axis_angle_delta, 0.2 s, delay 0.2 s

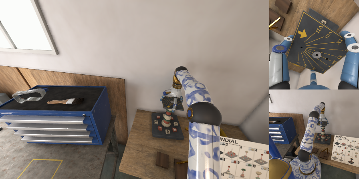R 623 24 299, -2 1 -100, 100 6 -2, 139, tips 0 -65 150, 75 38 143, -75 38 143. Base. Camera 29 171 771, 82 19 -53, 23 -97 0

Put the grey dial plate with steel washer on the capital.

position: 2.0 -0.4 -0.9; rotation: -0.07 -0.29 0.95 3.7; gripper: 12.4; thumb: 0.0 1.4 0.2; index: -6.7 -1.4 0.1; middle: 6.7 -1.4 0.1
base: 0.0 0.0 0.0
